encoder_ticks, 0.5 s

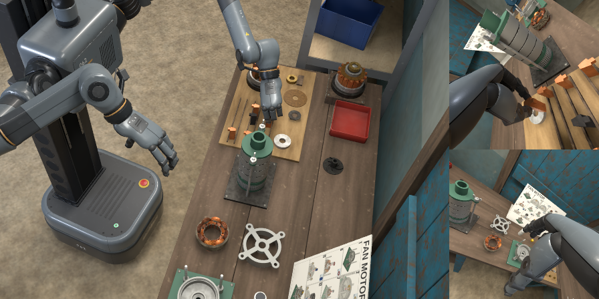R joints 39 101 0 128 96 -86 48, 478 -288 1184, 0 0 -100, 100 0 0, 96, tips 17 -13 122, 29 106 124, 6 107 125, -18 107 121. L joints 94 72 -102 103 109 -26 -31, 648 177 916, 25 6 -97, -40 91 -5, 0, tips 16 -33 123, 24 -56 125, 6 -44 68, -13 -41 60. Torso joints 591. Base. Camera 879 -875 2143, -21 56 -80, 91 41 5
2489,3195,2050,3502,3142,1068,2597,96,17,-13,122,29,106,124,6,107,125,-18,107,121,3120,2867,885,3216,3291,1747,1693,0,16,-33,123,24,-56,125,6,-44,68,-13,-41,60,591,0,0,2048

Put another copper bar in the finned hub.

2488,3196,2050,3503,3142,1070,2597,96,17,-13,122,29,106,124,6,107,125,-18,107,121,3269,2910,698,3340,2772,1730,2471,1,19,-42,121,23,-47,122,6,-45,64,-13,-42,57,592,0,0,2048
